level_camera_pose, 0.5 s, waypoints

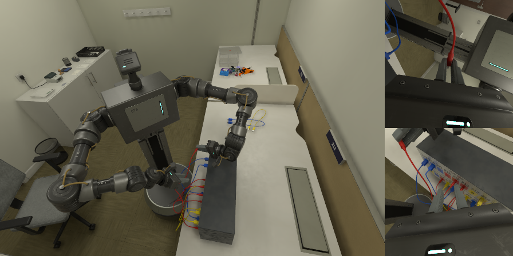R -115 842 472, 64 69 34, 58 -14 -80, 26. L -35 835 662, -84 30 44, -31 -95 6, 12. Base. Camera 1127, -6 71 70, 100 9 0
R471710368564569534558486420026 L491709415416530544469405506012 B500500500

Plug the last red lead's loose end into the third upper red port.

R474694391552567553582477448026 L491708410412525540477403510000
